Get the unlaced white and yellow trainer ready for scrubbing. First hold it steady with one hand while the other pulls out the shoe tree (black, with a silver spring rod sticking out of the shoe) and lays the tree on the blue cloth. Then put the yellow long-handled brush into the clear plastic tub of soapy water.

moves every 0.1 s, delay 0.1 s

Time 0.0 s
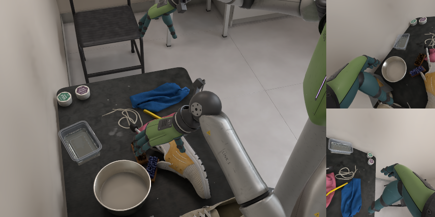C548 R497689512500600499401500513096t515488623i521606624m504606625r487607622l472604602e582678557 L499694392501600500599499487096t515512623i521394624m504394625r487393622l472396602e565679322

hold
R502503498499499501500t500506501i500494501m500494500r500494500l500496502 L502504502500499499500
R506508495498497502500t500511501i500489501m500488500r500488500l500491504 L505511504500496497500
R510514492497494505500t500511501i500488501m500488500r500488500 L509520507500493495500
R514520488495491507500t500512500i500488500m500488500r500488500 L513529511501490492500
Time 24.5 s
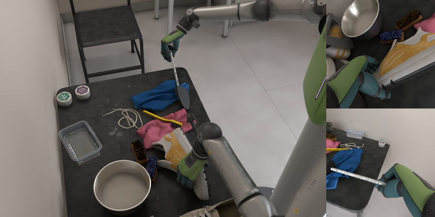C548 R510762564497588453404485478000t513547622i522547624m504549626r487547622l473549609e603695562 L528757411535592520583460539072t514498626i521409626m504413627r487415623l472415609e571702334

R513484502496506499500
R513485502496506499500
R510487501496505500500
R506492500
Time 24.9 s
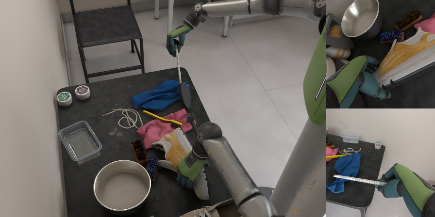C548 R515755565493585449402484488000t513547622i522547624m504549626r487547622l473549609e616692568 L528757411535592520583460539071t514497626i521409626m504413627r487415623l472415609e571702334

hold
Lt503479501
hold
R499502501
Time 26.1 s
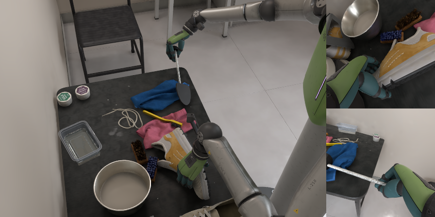C548 R515768570494590456402487487000t513547622i522547624m504549626r487547622l473549609e611697564 L528757411535592520583460539071t515497626i521409626m504413627r487415623l472415609e571702334

R499509502t501503499i499498499m500499499
Rt500499500i500501500m500501500
Rt500498500m500501500r500502500l500502500
Rt500497500i500501500m500501499r500503500l500503500
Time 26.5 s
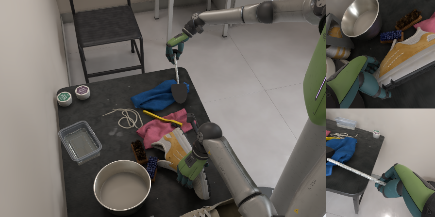C548 R514772571495591458402488487000t513546622i523549625m503551626r487547622l473549609e608698562 L528757412535592520583460539071t515497626i521409626m504413627r487415623l472415609e571702334

Rt500497500i500501500m500502499r500504500l500504500
Rt501493501i501506500m500507500r500507500l500506500
Rt501485502i500512501m500510500r500514500l500513500
Rt502479502i499517501m500515501r500519501l500512500
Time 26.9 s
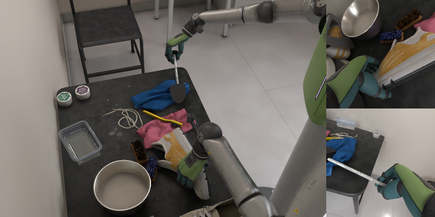C548 R514772571495591458402488487000t513542622i523552625m503556625r487553622l473555609e608698562 L528757412535592520583460539071t515497626i521409626m504413627r487415623l472415609e571702334

Rt502478501i499516500m501515499r500519500l500515500 Lt501479501i499520499r500504499
Rt501481501i498518500m501516500l500517500
Rr500510499l500514500
Rt500496500m500506500l500509500
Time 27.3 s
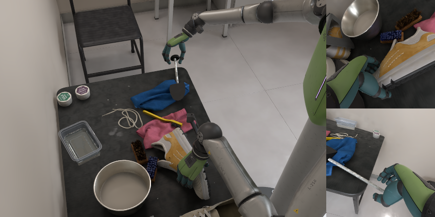C548 R514772571495591458402488487043t515517624i522574626m504575625r487574622l472575610e608698562 L528757412535592520583460539071t515497626i521409626m504413627r487415622l472415609e571702334

hold
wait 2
R499499500t500498500i500502500m500502500r500502500l500502500
R499492501t500493500i500508500m500508500r500508500l500507500
R500483501t500487500i500513500m500513500r500513500l500511498e509489511
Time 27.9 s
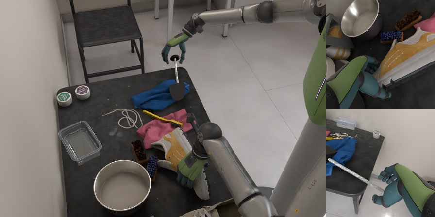C548 R514771571495591458402488487049t515515624i521578626m504579625r487579621l472581610e608698562 L528757412535592520583460539071t515497626i521409626m504413627r487415622l472415609e571702334

R501472499501500500500t500483500i500516500m500516500r500516500l500513496
R501467493502500500500t500484500i500515499m500515500r500515500l500512495
R503472476505501499500
R505482459508501499500i500504500
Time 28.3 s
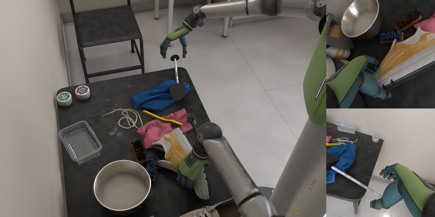C548 R514760570495591460402488487084t515497624i521596626m504596625r487597622l472596606e614692568 L528757412535592520583460539071t515497626i521409626m504413627r487415622l472415609e571702334

R507488450510500499500
R507490449510500499500
R507490448510501498500 Lt500479501r501505500
R507491447510501498500
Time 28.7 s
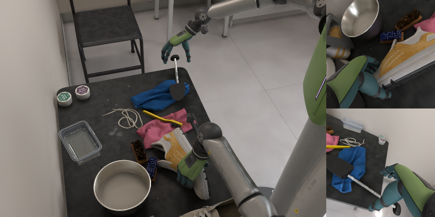C548 R516755554496596472401492486093t515493624i521601626m504600625r487601622l472600604e622682575 L528757412535592520583460539071t515497626i521409626m504413627r487415622l472415609e571702334

R506491449510501499500
R506491450510501499500
R505492454509501498500
R504493459508500499500e484513491
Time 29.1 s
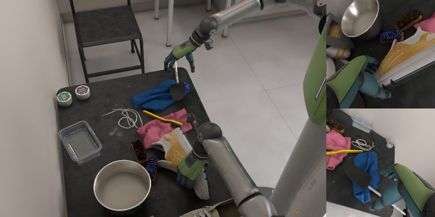C548 R520750529498599489401497487093t515493624i521600626m504600625r487601622l472600604e619682574 L528757412535592520583460539071t515497626i521409626m504413627r488415622l472415609e571703334

R503494469507500500500
R503496479505500499500
R501498490
R500500497500500500500
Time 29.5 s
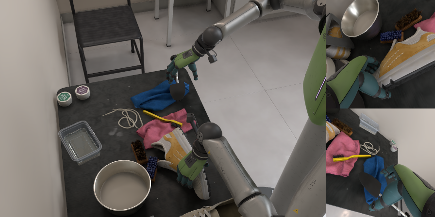C548 R521748516499600499401499487093t515493624i521600626m504600625r487601622l472600604e614687570 L528757412535592520583460539071t515497626i521409626m504413627r488415622l472415609e571703334

hold
hold
R495508502500503500500t500503500i500498500m500497500r500497500l500503499
R491517503500506500500t500505500i500496500m500495500r500495500l500499501
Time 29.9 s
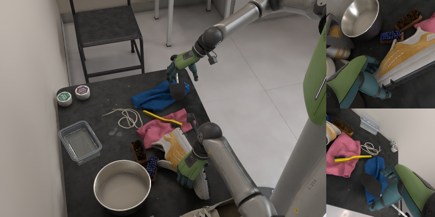C548 R521748514500600500401500487093t515493624i521600626m504600625r487601622l472600604e613688570 L528757412535592520583460539071t515497626i521409626m504413627r488415622l472415609e571703334

R489523503500507500500l500496502
R489524503500507500500t500501500i500501500m500499500
R493523502500505500500t500506501i500498500m500498500
R497519501t500501500i500499500m500499500l500502499
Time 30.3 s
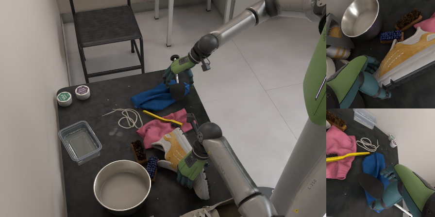C548 R517757516500600500400500497084t515498624i521597626m504596625r487596622l472597606e611694566 L528757412535592520583460539071t515497626i521409626m504413627r488415622l472415609e571703334

R499517501501501500500t500503500i500499500l500499500
R499515500t500506500i500498500m500498500l500499501
R500509500t500498500i500499500m500501500
Rm500501500
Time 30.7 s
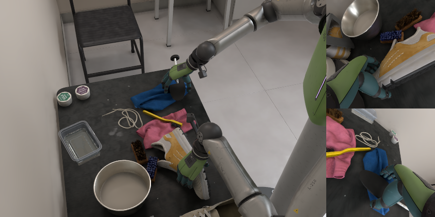C548 R516764516500600500400500499079t515502625i521596626m504595625r487596622l472597606e610697563 L528757412535592520583460539071t515497626i521409626m504413627r488415622l472415609e571703334

Rm500501500
Rt500501500i500499500m500497500r500497500
Rt500503500i500497500m500495500r500495500l500497501
Rm500495500r500495500
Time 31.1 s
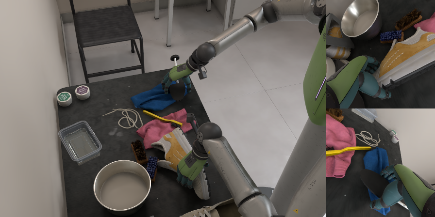C548 R516765516500600500400500499080t515500625i521594626m504594625r487595621l472596607e611698563 L528757412535592520583460539071t515497626i521409626m504413627r488415622l472415609e571703334

Rt500503500i500497500m500495500r500495500
Rt500503500i500497500m500495500r500495500l500495502
Rm500495500r500495500l500490502
Rt500503500i500497500m500495500r500495500
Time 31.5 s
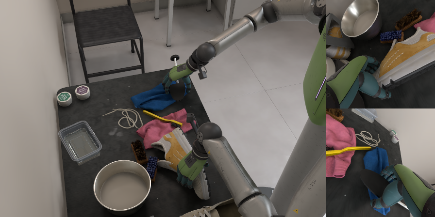C548 R516765516500600500400500499071t515503625i521590626m504587625r487588621l472591608e611698563 L528757412535592520583460539071t515497626i521409626m504413627r488415622l472415609e571703334

Ri500497500m500495500r500495500
Rt500503500m500495500r500495500l500497500
Ri500497500m500495500r500495500l500496500
Rt500503500i500497500m500495500r500495500
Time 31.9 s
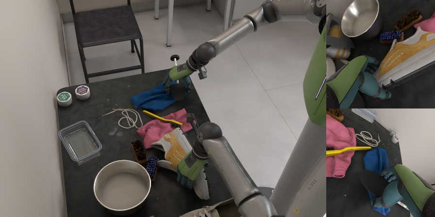C548 R516765516500600500400500499063t515506625i521587626m504581625r487582621l472582610e611698563 L528757412535592520583460539071t515497626i521409626m504413627r488415622l472415609e571703334

Rt500503500m500495500r500495500l500496500
Rt500498500i500497500m500495500r500501500l500496500
Ri500497500m500501500l500496500
Ri500496500m500501500l500496500
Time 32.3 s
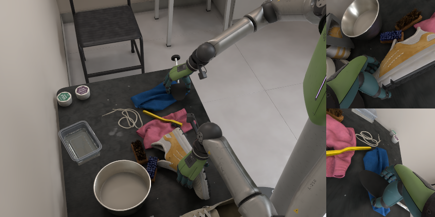C548 R516765516500600500400500499060t515506625i521584626m504577626r487580622l472577610e611698563 L528757412535592520583460539071t515497626i521409626m504413627r488415622l472415609e571703334

Ri500496500l500496500
Rt500499500i500496500l500496500
Ri500495500l500495500
Ri500495500l500495500 Lt501479501r499504500
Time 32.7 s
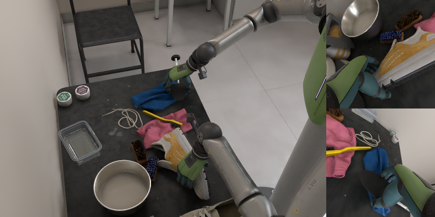C548 R516765516500600500400500499060t515504625i521579626m504579626r487581622l472572610e611698563 L528757412535592520583460539071t515497626i521409626m504413627r488415622l472415609e571703334

Rt500499500i500494500l501494500
Rt500505500i500496499m500498499r500499500l501504500
Rt501517499i500492498m500495498r500498500
Rt502528497i500487497m500492498r500497500
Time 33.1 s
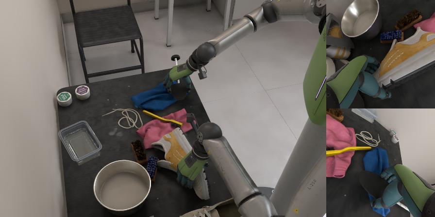C548 R516765516500600500400500499057t515505625i521575625m504577625r487581622l473570610e611698563 L528757412535592520583460539071t515497626i521409626m504413627r487415622l472415609e571703334

Rt502530496i500484497m500490499r500496500l500500499
Rt502528495i500482496m500489498l500496500
Rt501527496i499481496m500488498r500496499
Ri499480496l500496500
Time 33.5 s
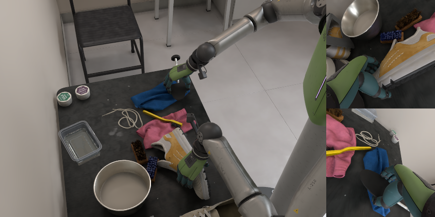C548 R516765516500600500400500499047t516513623i521574625m504576625r487580622l473570609e611698563 L528757412535592520583460539071t515497626i521409626m504413627r487415622l472415609e571703334

Rt501526496m500488497
hold
R500499500
R499493499502500500500
R499487499504500500500
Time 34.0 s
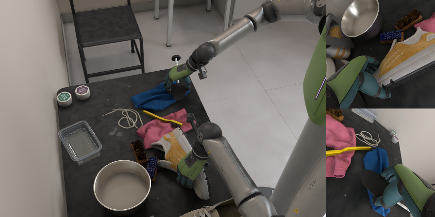C548 R516765516500600500400500499047t516513624i521574625m504575626r487579621l473567609e611698563 L528757412535592520583460539071t515497626i521409626m504413627r487415622l472415609e571703334

R499482499506500500500
R499479500507500500500
R498481499506500500500e493493501
R498485499505500500500e493494501
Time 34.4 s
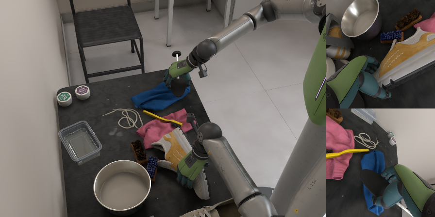C548 R516758516500600508400500499047t516513624i521574625m504575626r487579621l473567609e609696564 L528757412535592520583460539071t515497626i521409626m504413627r487415622l472415609e571702334

R500492500503500500500
hold
hold
hold
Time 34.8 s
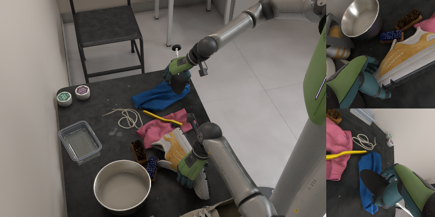C548 R516754516500599513400500499047t516513624i521574625m504575626r487579621l473567609e607695564 L528757412535592520583460539071t515497626i521409626m504413627r487415622l472415609e571703334

hold
hold
R499500500501497500500
R499500500501494500500
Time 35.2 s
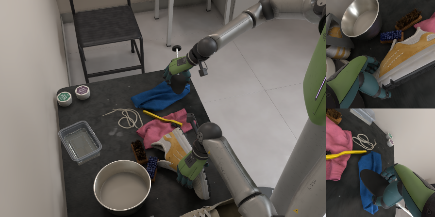C548 R516754516500599513400500499047t516513624i521574625m504575626r487579621l473567609e607695564 L528757412535592520583460539071t515497626i521409626m504413627r487415622l472415609e571703334

R498499500501490500500
R498498500501486501500
R498498499501484501500
R498498499501483500500
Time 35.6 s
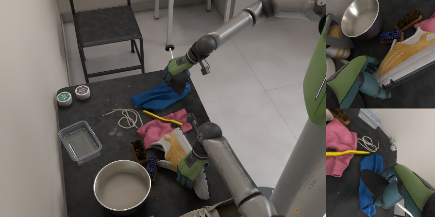C548 R515753516497599514401500484047t516513624i521574625m504575626r487579621l473567609e608692565 L528757412535592520583460539071t515497626i521409626m504413627r487415622l472415609e571703334

R497498500501482500500
R497499500501482501500
R497499500501482501500
R498498500502482500500
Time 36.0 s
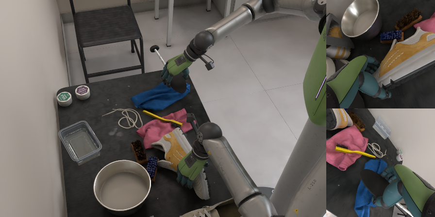C548 R514753516493599514409499459047t516513624i521574625m504575626r487579621l473567609e607688568 L528757412535592520583460539071t515497626i521409626m504413627r487415622l472415609e571703334

R498498500502482500500
R497498500501482501500
R497498500501483501500
R497499500501483500500
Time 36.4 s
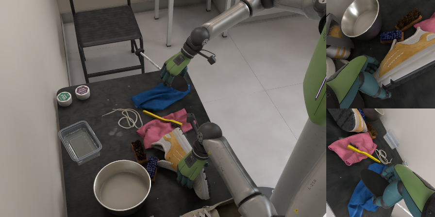C548 R512752516488598513424500435047t516513624i521574625m504575626r487579621l473567609e605684569 L528757412535592520583460539071t515497626i521409626m504413627r487415622l472415609e571703334

R497499500501482500500
R498500501501482501500e492495499
R497501500501482501500
R496501500501482500500
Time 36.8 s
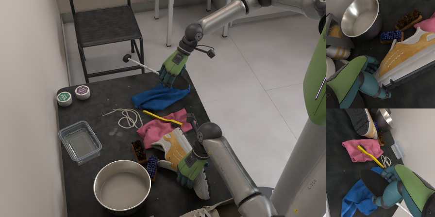C548 R511752516484598511443500418047t516513624i521574625m504575626r487579621l473567609e603682569 L528757412535592520583460539071t515497626i521409626m504413627r487415622l472415609e571703334

R497502500500482500500
R497502501500482500500
R497503500500482500500
R496502500501482500500
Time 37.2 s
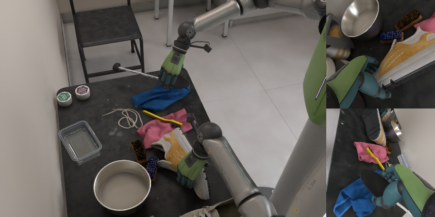C548 R510753516482598507468500405047t516513624i521574625m504575626r487579621l473567609e599683566 L528757412535592520583460539071t515497626i521409626m504413627r487415622l472415609e571703334

R497503500501482500500
R496503501500482501500
R496503501500482501500
R496502500500482500500
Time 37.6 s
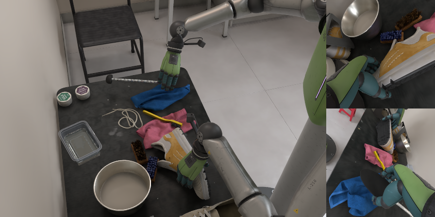C548 R508754516480598501495500400047t516513624i521574625m504575626r487579621l473567609e593686562 L528757412535592520583460539071t515497626i521409626m504413627r487415622l472415609e571703334

R496502500500483500500
R497503500500484500500
R497506501501486500500
R497509501501489500500e486499488
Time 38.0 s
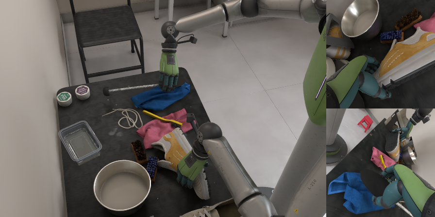C548 R507755515481598496521500402047t516513624i521574625m504575626r487579621l473567609e586687556 L528757412535592520583460539071t515497626i521409626m504413627r487415622l472415609e571703334

R499513500500493500500
R500515500500497500500
R500516500
R499515500t501520497i500485497m500491498r500497500 Lt500484501i500515500m500510498r501503500
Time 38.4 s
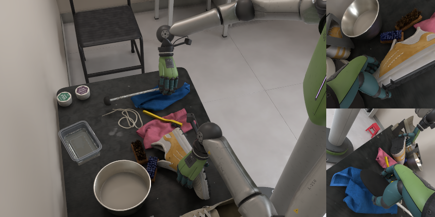C548 R506761516481598494532500405047t516513624i521574625m504575626r487579621l473567609e582688552 L528757412535592520583460539071t515497626i521409626m504413627r487415622l472415609e571703334

R500509500t500507500i500495500m500497500r500499500 Lt500495501i500505501m500503500r500501500
Rt500499500i500501500m500501500r500501500l500501500 Lt500501500i500499500m500499500r500499500
Ri500501500m500501500r500502500l500502500 Lt500501500i500499500m500499500l500498500
Rt500499500i500501500m500502500r500502500l500503500 Lt500500501i500499500m500498500r500498500l500497500
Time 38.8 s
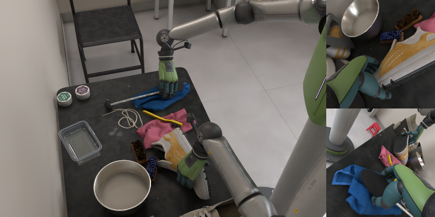C548 R506765515482598494532500405051t516511624i521576626m504576626r487580622l473567609e581690550 L528757412535592520583460539075t515500626i521408626m504412627r487414622l472415609e571703334

Rt500499500i500501500m500502500r500503500l500503500 Lt500500501i500498500m500498500r500497500l500497500
Rt500496500i500507500m500507499r500505500l500507500 Lt500504499i500493500m500493499r500492500l501496500
Rt500489501i500515500m500514499r500510500l500517500 Lt501506498i500490499m500484499r500483500l500489496
Rt499487500i500517499m500514499r500511500l500520499 Lt501507498i500493499m500485499r500486499l500487495
